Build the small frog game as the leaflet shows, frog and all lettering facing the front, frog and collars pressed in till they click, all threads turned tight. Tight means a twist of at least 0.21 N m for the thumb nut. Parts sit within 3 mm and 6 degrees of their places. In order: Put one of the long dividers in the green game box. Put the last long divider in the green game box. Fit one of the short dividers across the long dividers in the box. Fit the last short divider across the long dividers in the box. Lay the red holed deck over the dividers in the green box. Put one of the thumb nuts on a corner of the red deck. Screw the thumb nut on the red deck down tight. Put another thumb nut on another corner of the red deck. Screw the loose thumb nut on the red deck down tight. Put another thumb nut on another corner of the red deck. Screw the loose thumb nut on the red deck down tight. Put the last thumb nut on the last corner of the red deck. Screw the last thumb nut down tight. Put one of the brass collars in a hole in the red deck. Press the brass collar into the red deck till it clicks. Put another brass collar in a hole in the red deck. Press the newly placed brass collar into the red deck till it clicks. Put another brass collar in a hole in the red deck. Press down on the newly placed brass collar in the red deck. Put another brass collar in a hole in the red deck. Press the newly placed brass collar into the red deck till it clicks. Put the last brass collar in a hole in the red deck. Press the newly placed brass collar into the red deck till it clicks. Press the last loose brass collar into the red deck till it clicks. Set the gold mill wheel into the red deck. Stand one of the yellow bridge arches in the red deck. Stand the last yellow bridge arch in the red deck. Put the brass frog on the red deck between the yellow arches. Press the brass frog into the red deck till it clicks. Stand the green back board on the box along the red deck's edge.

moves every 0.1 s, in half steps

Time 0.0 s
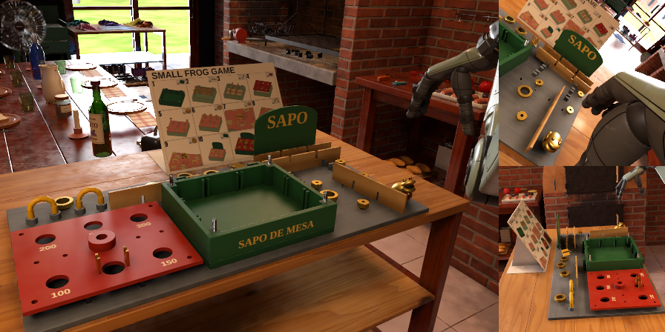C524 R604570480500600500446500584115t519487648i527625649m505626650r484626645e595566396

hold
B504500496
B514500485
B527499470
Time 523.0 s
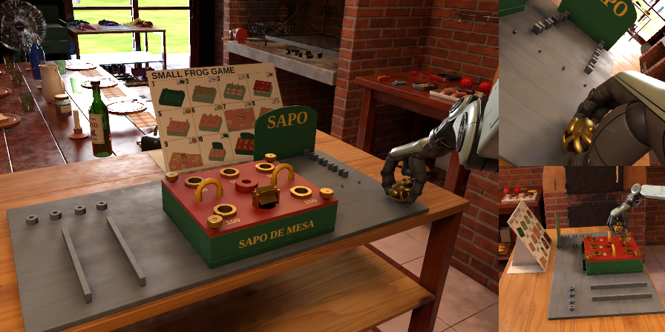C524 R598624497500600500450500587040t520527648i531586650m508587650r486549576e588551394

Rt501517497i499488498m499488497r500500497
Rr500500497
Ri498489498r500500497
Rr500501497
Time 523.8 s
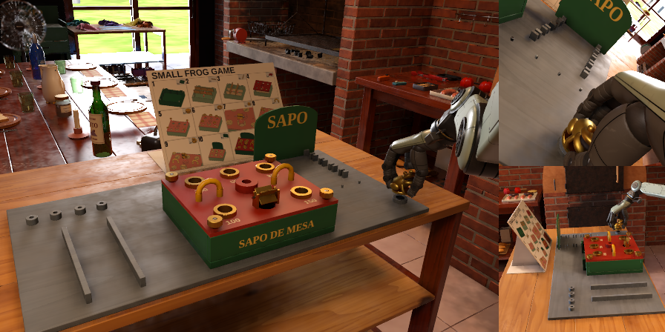C524 R598617497500600500450500587039t520527648i531585650m507586650r486550569e588552393

R479412493
R447428485r500502499
R418456475
R405470474
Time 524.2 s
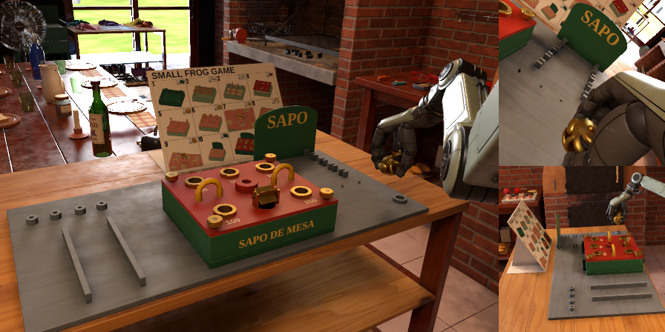C524 R585604493501600500450500587039t520527648i531585650m507586650r486552568e582560389

R403472473
R403476471
R405476470
R405474472
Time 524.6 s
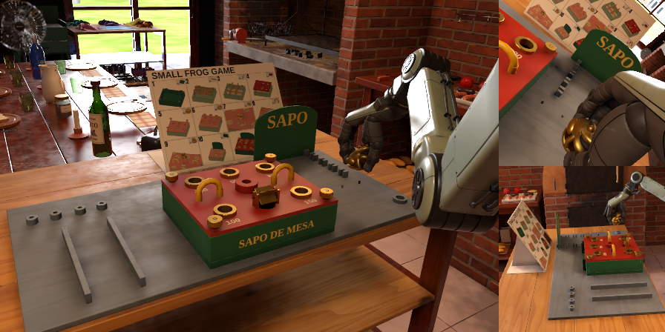C524 R564598487501600500451500587039t520527648i531585650m507586650r486552568e571567383

R405476472
R403476471
R405476472
R405474472
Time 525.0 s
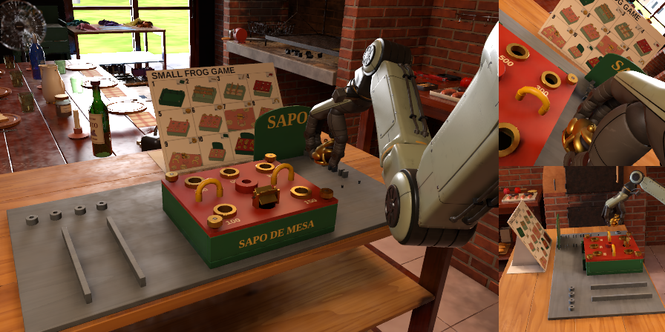C524 R543593481501600500451500587039t520527648i531585650m507586650r486552568e562571379

R405474472
R407476472
R407476470500498502500
R405474470
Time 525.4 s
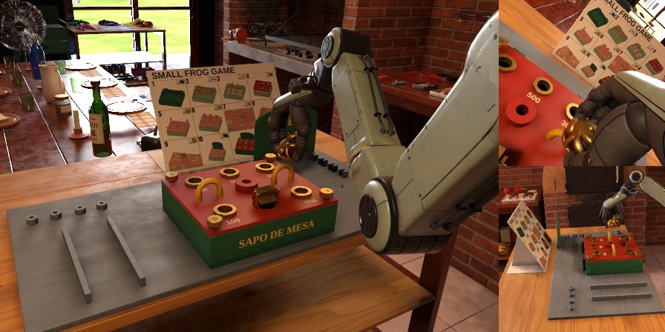C524 R521588474500600500450500587039t520527648i531585650m507586650r486552568e553573376

R407476472
R409488472
R416504475
R448532483
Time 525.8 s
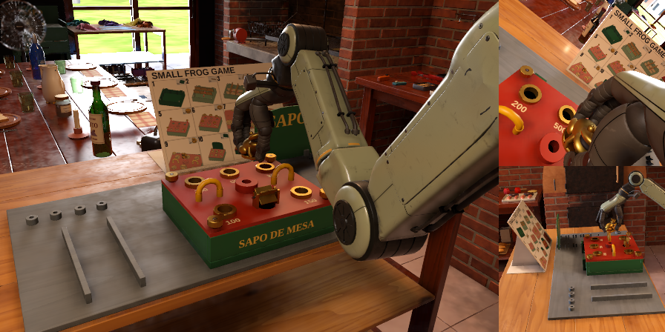C524 R502588469500600500450500586039t520527648i531585650m507586650r486552568e544573374

R481554493
R500554498
R504536501
R502516500
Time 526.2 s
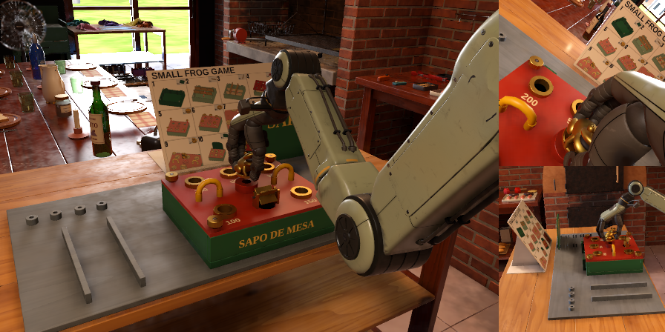C524 R501598468500600500450500586039t520527648i531585650m507586650r486552568e544576370

hold
hold
hold
hold
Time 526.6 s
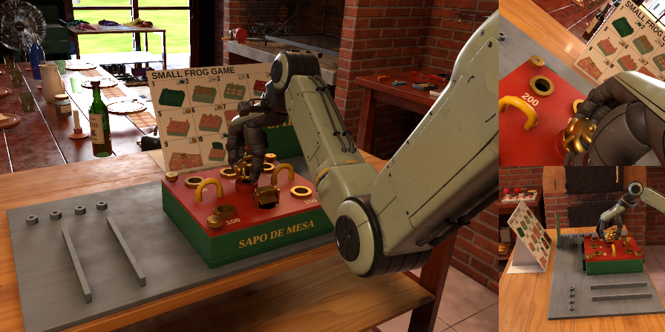C524 R501598468500600500450500586039t520527648i531585650m507586650r486552568e544576369

hold
R502498498
R502498498
hold
hold
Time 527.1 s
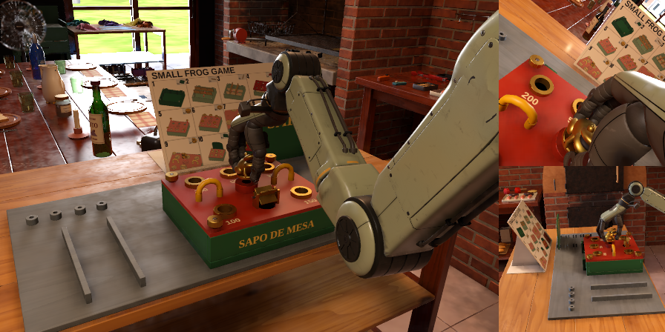C524 R502598468500600500450500586039t520527648i531585650m507586650r486552568e544576369

R500498498506500503500
R501500496510500503500
R501502496508500503500
R498502498
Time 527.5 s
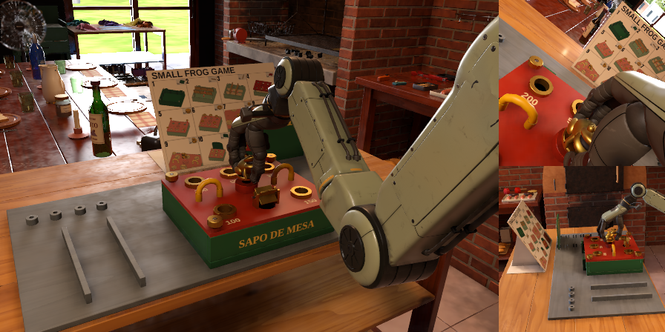C524 R502599468498600505450495586039t520527648i531585650m507586650r486552568e545578366

R500504500
R500508500
R500508500
R500506498
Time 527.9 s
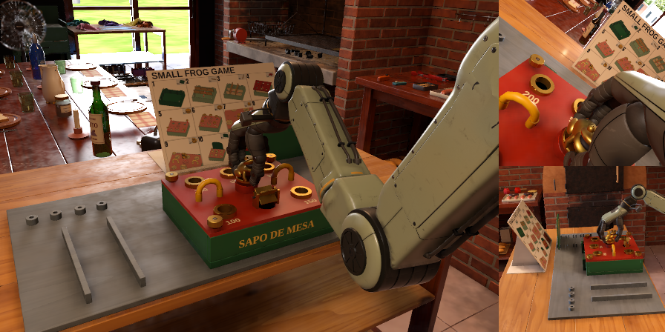C524 R501601468498600505450494586039t520527648i531585650m507586650r486552568e545578366

R500502498t500516497i498488497m501489497
hold
hold
R500500500t500508499i499494499m500494498
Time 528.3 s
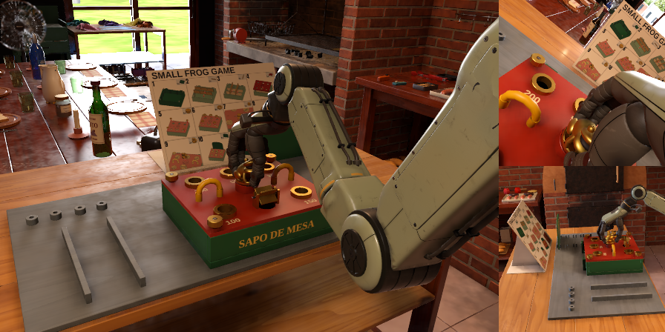C524 R501601468498600505450494586039t519527648i531585650m508586650r486552568e546578365

Rt501500500i500501500m499500500
Rm500501500
Rt500499500i500501500m500501500
R502496500
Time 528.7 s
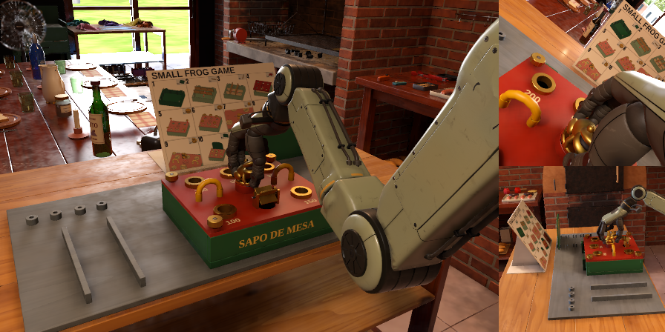C524 R501601468498600505450494586043t520525648i531587650m508588651r486552568e546578365

Rt500499500i500501500m500501500
Rt500495500i500505500m500505499r500500501
Rt500490500i499510500m500510499r500498505
Rt500489500i499513499m500512499r500499506
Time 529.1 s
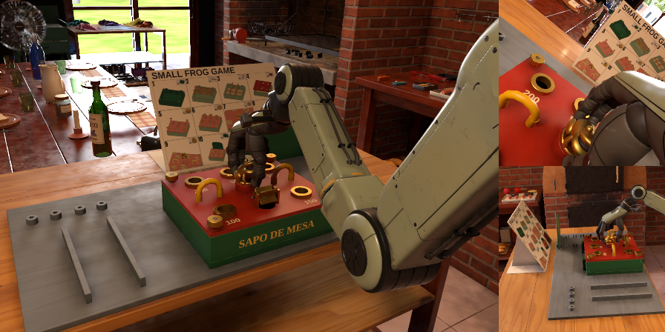C524 R502601468498600505450494586054t520520648i531593650m508593650r486551569e546578366

Rt500493501i500507500m501507500r500499506
Rt500497500i500502500m501502500r500499506
Rm500499500r500498505
Ri500499500r500498504
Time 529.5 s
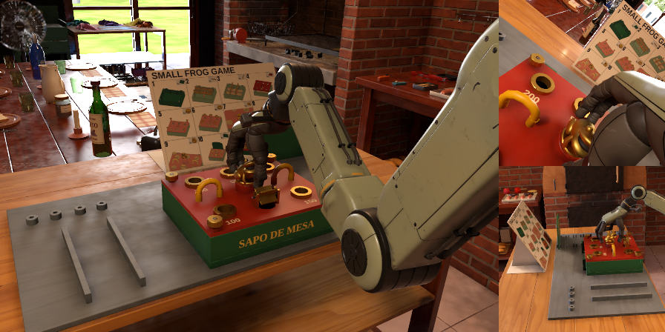C524 R502601468498600505450494586067t520513649i531600650m508600650r486549578e546578365

Rm500499500
R500494498
R502486496
R505472495496500498500
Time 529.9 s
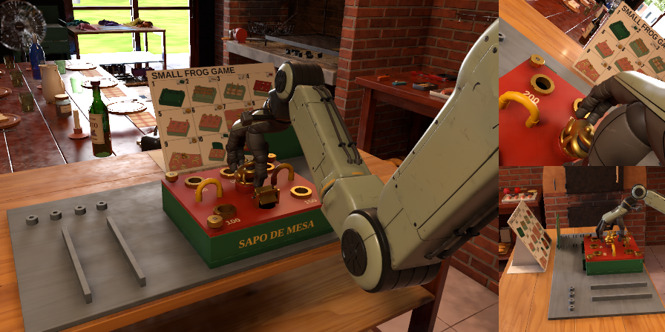C524 R502600468498600505450494586067t520513648i531599650m508599650r486548580e546578366

R505460493491500495500
R505454489491500495500
R510458481
R515470474
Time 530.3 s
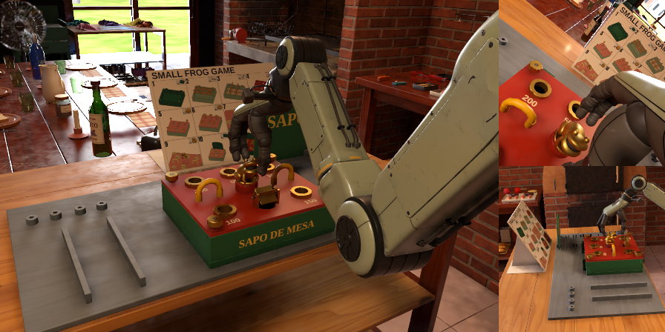C524 R504591465500600500450500586067t520513648i531599650m508599650r486548580e545576369

R518486470
R513496475
hold
hold
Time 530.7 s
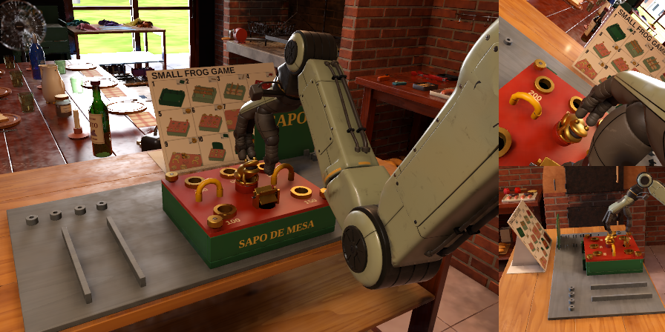C524 R506589460500600501450500586067t520513648i531599650m508599650r486548580e546578367

R500502502
hold
hold
R500506498500500502500
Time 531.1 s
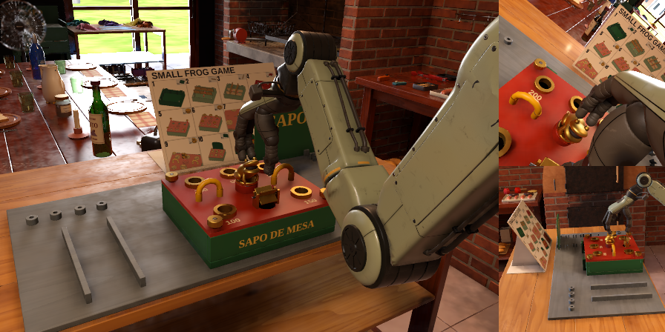C524 R506589460501600500450500586067t520513648i531599650m508599650r486548580e546578367

R500514498
R502520500
R500520500
R500522498
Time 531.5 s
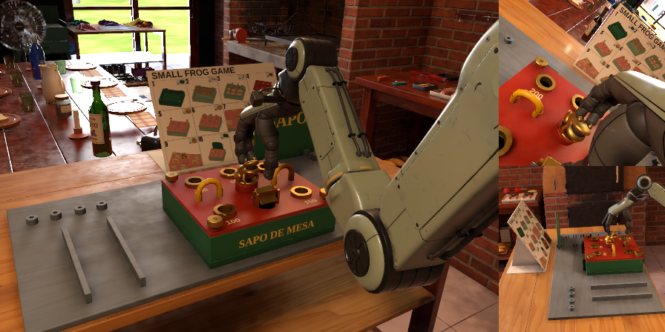C524 R506591460499600501450499586066t520513648i531599650m508598649r486548580e547579365

R500526498
R500530498
R500532498i500499500m500502502
hold
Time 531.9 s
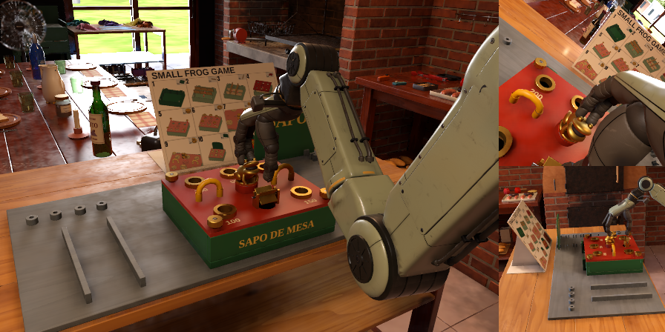C524 R506592460498600503450496586066t520513648i531599650m508597648r486548580e547579364

R502530498m500503503
Rm499503504
Rm499504504
hold
Rm499505504
R502528498i500499500
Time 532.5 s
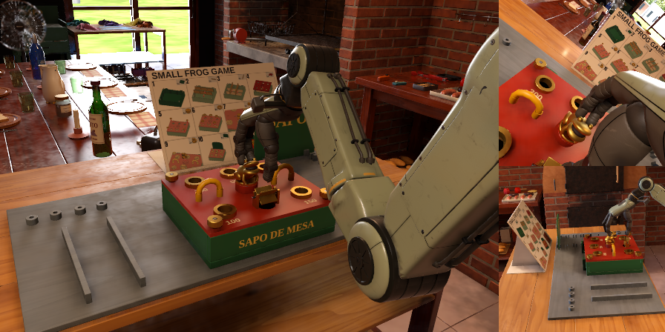C524 R506592460498600504450495586065t520513648i531599650m508597648r486548580e547580363

R502514498m500506505
R502498500
R500482502i500501500m500505503
R500464502i500501500
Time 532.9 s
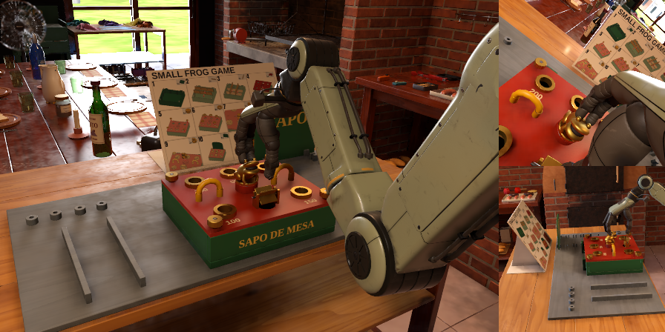C524 R507590460499600501450498586068t520513648i531598650m508602653r486548580e547579365

R500450500m500499498
R500448498m500497497
R500458498m500497497
R500472500m500498499
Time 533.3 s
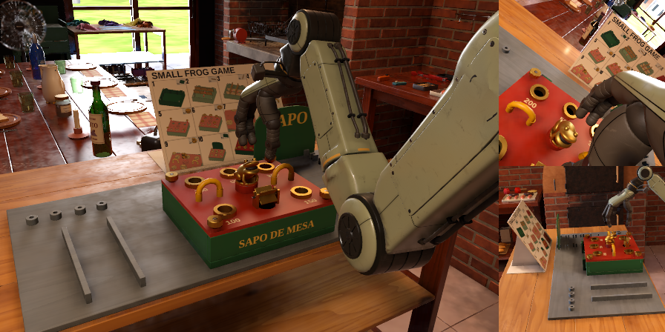C524 R507580460500600500450499586067t520513648i531599650m508600650r486548580e545575371

R500488502
hold
hold
R500500498
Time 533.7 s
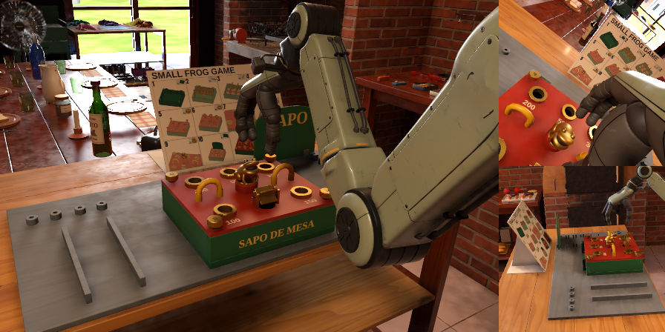C524 R507578460500600500450500586067t520513648i531599650m508599650r486548580e545574372

hold
hold
hold
R498502502
hold
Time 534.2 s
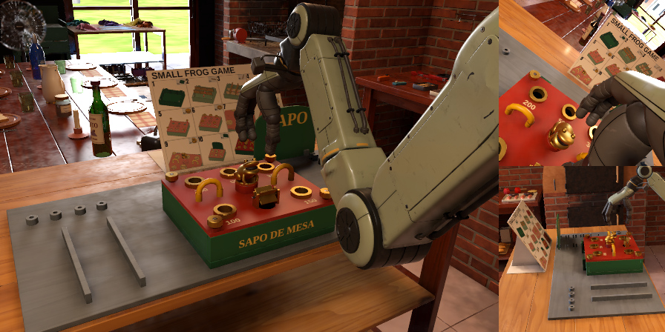C524 R506578460500600500450500586067t520513648i531599650m508599650r486548580e545574372

hold
hold
B503500500
B512500500
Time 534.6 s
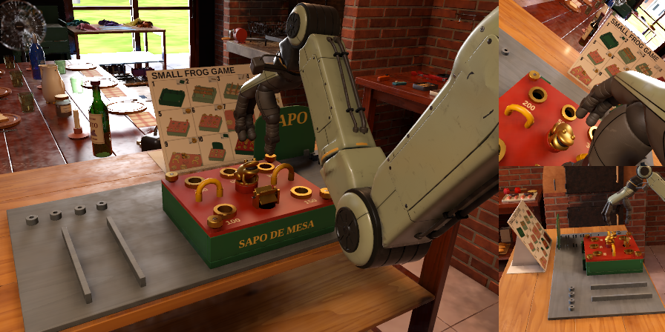C524 R506578460500600500450500586067t520513648i531599650m508599650r486548580e544574372

B525500500
B537500500
B546500500
B551500500
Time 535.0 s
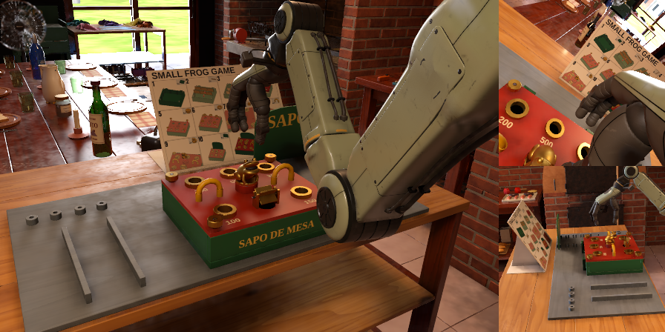C524 R501578478500600500450500586067t520513648i531599650m508599650r486548580e540575386

B551500500
B548500500
B542500500
R501498496 B532500500
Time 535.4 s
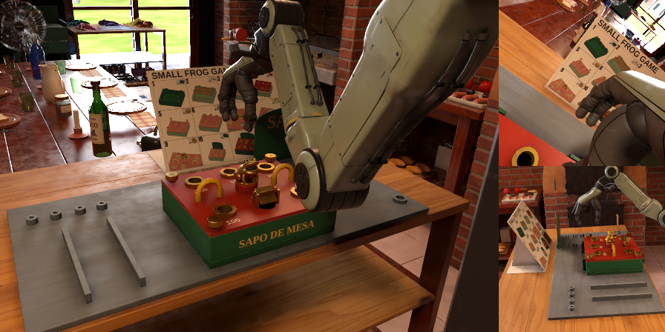C524 R495579497500600500450500586067t520513648i531599650m508599650r486548580e534574407

B519500500
hold
hold
hold
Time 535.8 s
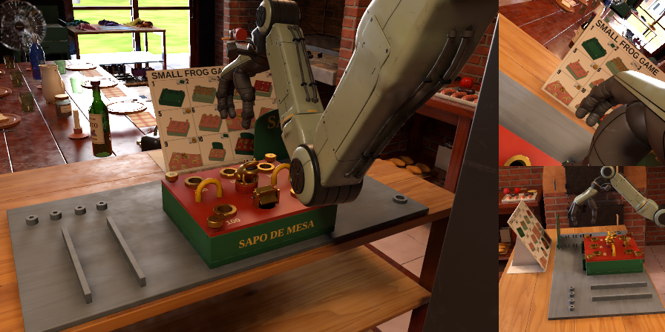C524 R494578499500600500450500586067t520513648i531599650m508599650r486548580e533574412

hold
hold
hold
hold
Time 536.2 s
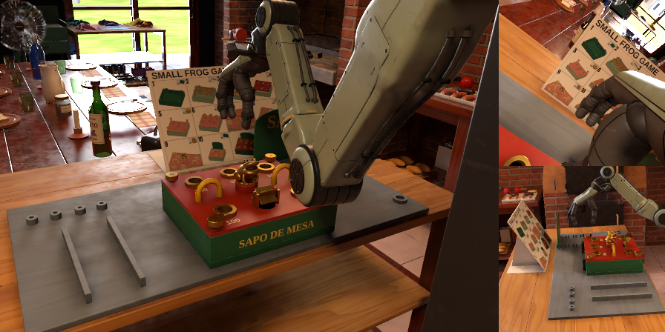C524 R494579500500600500450500586067t520513648i531599650m508599650r486548580e533575411

hold
R504476502t500503500i500498500m500497500
R508460515t500506500i500494500m500494500
R524464545502500502500t500509500i500491500m500491500
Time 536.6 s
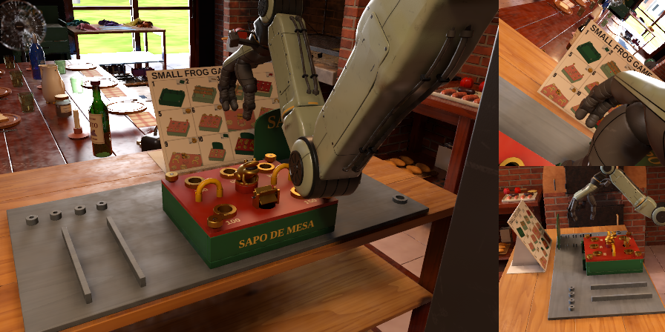C524 R496573502500600500450499586058t520517648i531595650m508594650r486548580e532572414

R541480570504500502500t500511500i500489500m500490500
R552492583506500503500t500510500i500489500m500489500
R554498586506500503500t500509500i500489500m500489500
R551500587506500503500t500509500i500495500m500495500
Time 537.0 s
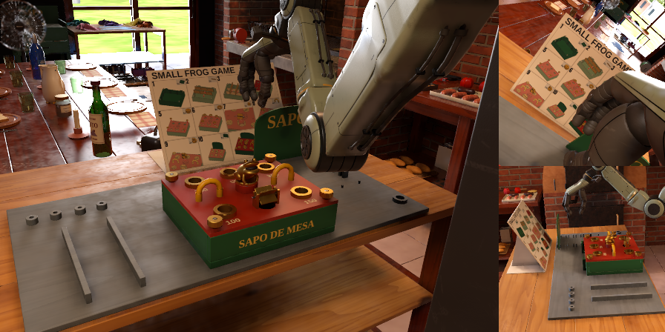C524 R507571521498600503450496586032t520529649i531581650m508581650r486548580e537565425

R551500587508500503500t500508500i500495500m500495500
R551502587508502503500t500501499i500497499m500497499
R553502587508502503500t501513496i499489498m500490497r500500498
R553500587510500503500t500501500i500498500m500498500r500501500
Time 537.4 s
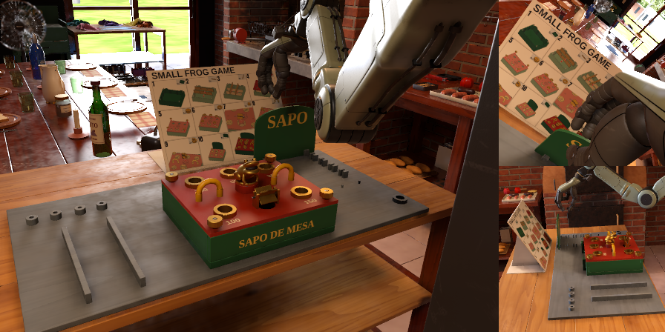C524 R518571540495600507450492586015t520540646i530573649m508573648r486548579e543556435

R551500587510500503500t500504500i500499500m500498500r500500499
R548502583508500503500t501516495i499493497m500493497r500500498
R545502576508500503500t499497501i500502500m500502500r500500501
R535518559m500504502
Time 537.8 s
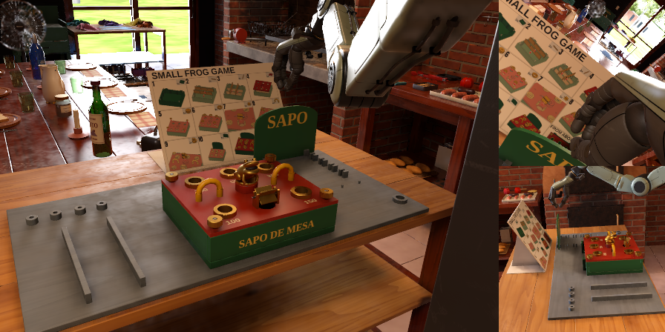C524 R528572558493599511450487585010t520543646i530573648m508572648r486549579e549543445

R523542537506502501500t499489504r500500502
R510550517t500496501m500502501
R501540506i500500501
R498524500
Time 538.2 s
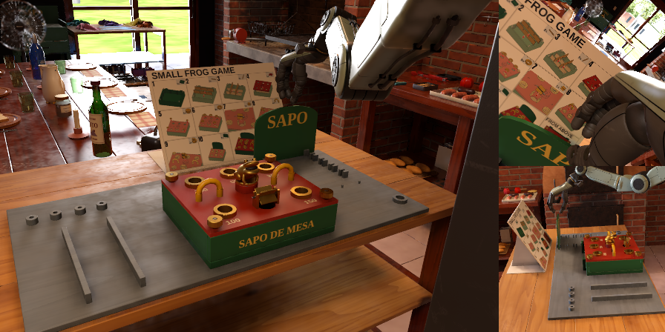C524 R530581562493599512450486585021t519536648i531577650m508576650r486549580e551540446

R498510498
R500502500500500500500
hold
hold
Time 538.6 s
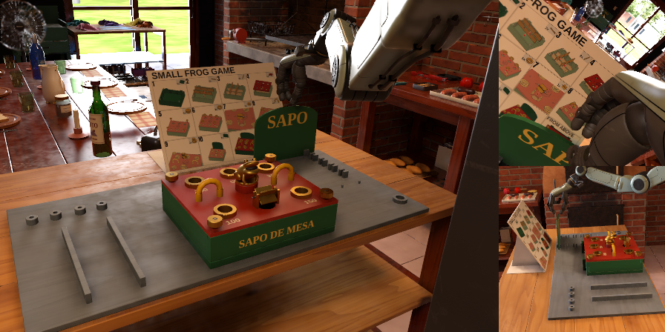C524 R530582562493599512450486585021t519536648i531576650m508576650r486549580e551540446

R498516500i500498500m500499500
R498532502t500503500i500495500m500496500
R498538502t500504500i500494500m500495500
R498532502t500504500i500494500m500495500
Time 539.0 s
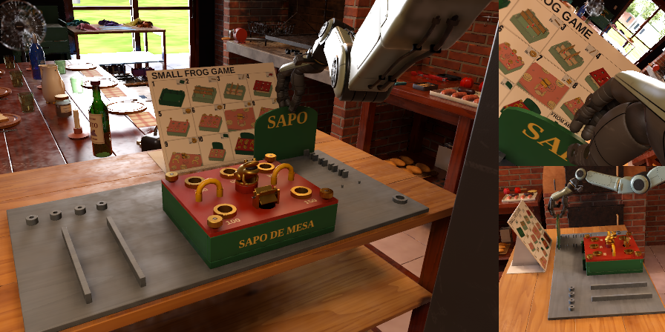C524 R530588562493599512450486585013t519539648i531571650m508572650r486549580e551540446

R498526500t500504501i500494500m500495500
R500516500t500504501i500494500m500495500
R500508498t500505500i500493500m500495500
Rt500507499i500495499m500495499
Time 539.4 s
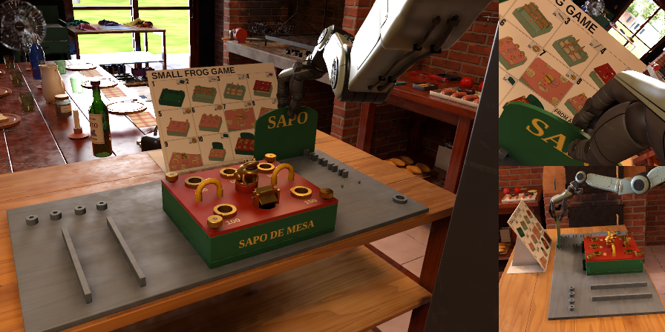C524 R530591562493599512450486585004t520543649i531565651m508566650r486549580e551541446

Rt500506498i499496498m500498499
Rt501514496i498493497m500496498r500500497
R500496500t502521492i497489495m499493495r500500496
R500480500t502523491i497488495m499491495
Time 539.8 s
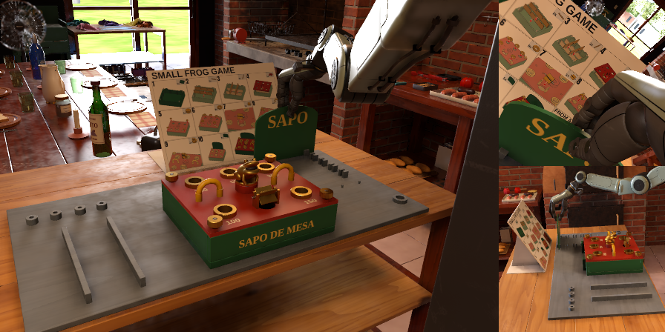C524 R530591562493599512450486586001t519545649i531564650m508565649r486549577e551541446

R500460500i497487495m499490495r500500497
R500438500r500500497
R497426496r500500497
R485428478t503522492r500501497
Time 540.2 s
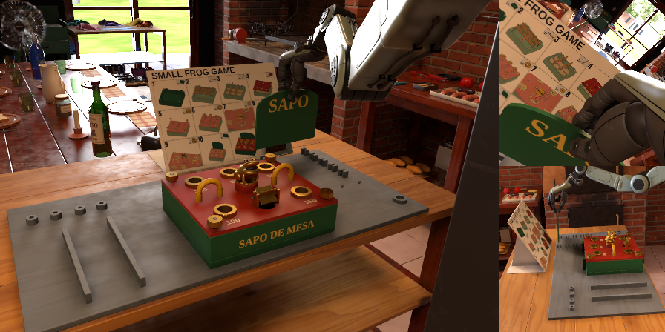C524 R529577561493599513450485585000t519545649i531564650m508565649r486549573e551540446

R471436460498500500500r500501497
R457454444
R446470431496500498500r500501497
R441482422
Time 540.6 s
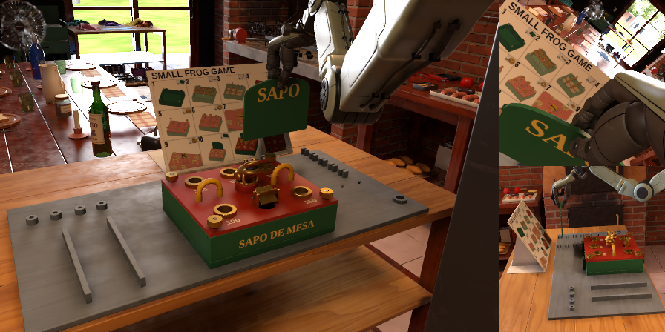C524 R520568548494599512450486586000t519545649i531564650m508565649r486550569e546549440

R440482420496500499500
R440482420494500499500r500501498
R440480420
R440482420494498497500
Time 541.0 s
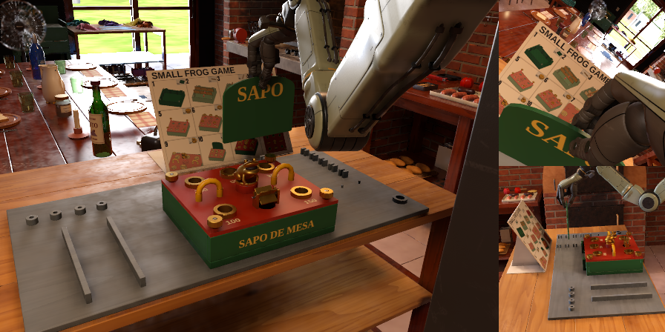C524 R507564530494599511451488586000t519545649i531564650m508565649r486551567e539559432

R440482420
R440480420
R440482418494500499500
R438482417
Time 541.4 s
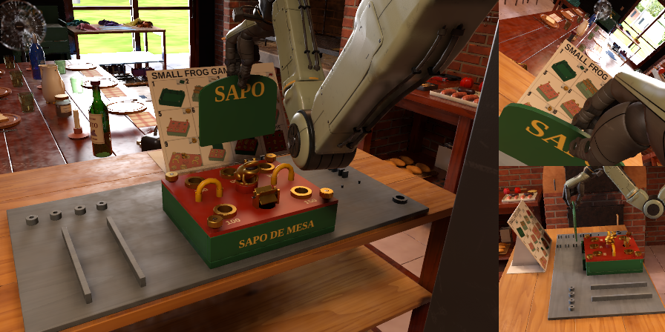C524 R493559512495600509450490586000t519545649i531564650m508565649r486551567e532565425

R440482420496500498500
R450498435496500498500
R464520453
R481532475496498499500
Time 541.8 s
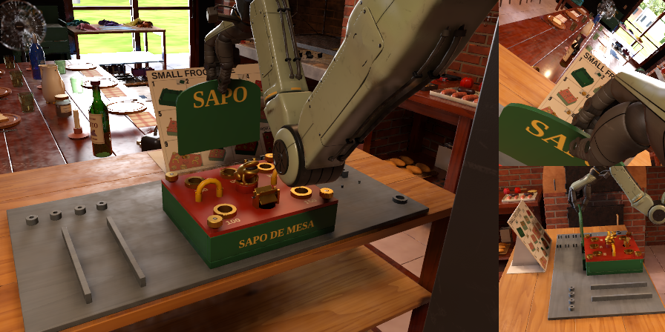C524 R484561499497600507450492586000t519545649i531564650m508565649r486551567e526569418

R493534493
R500524500
hold
hold
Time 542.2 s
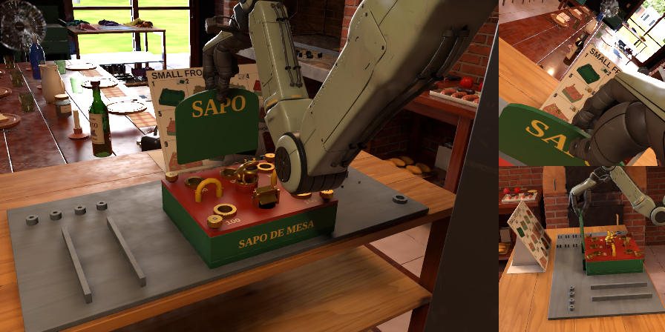C524 R484565499497600506450493586000t519545649i531564650m508565649r486551567e526571415

hold
hold
hold
hold
R500496500t504522492i497487495
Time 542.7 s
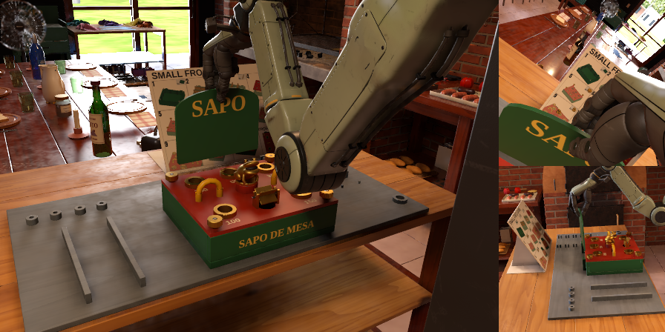C524 R483565499497600506450493586000t519545649i531564650m508565649r486551567e526571415

hold
hold
hold
R505514495504506502500
